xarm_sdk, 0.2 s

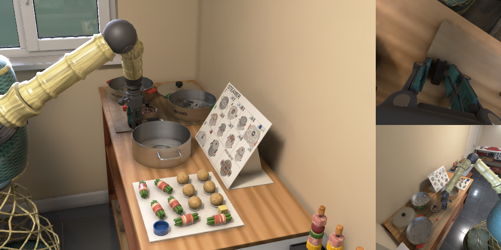R 680 -21 30, 0 0 -100, 7 100 0, 42. Base. Camera -52 -1657 927, 48 75 -45, 85 -52 3
arm.set_servo_cartesian([680.4, -21.5, 30.1, 179.9, 0.0, 175.9])
arm.set_gripper_position(321)
base.move(0.0, 0.0, 0.0)

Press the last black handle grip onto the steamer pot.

arm.set_servo_cartesian([680.5, -21.7, 29.9, 179.8, 0.0, 175.9])
arm.set_gripper_position(70)
